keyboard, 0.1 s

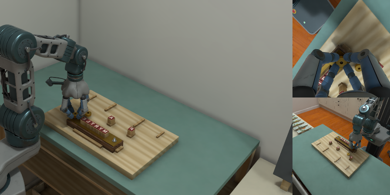R -198 872 1230, 0 100 0, 66 0 75, 22, tips 0 -20 156, 21 0 157, 0 21 157, -20 0 157. Camera 956, 5 53 85, 100 -10 0

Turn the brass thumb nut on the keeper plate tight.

> e13 x15
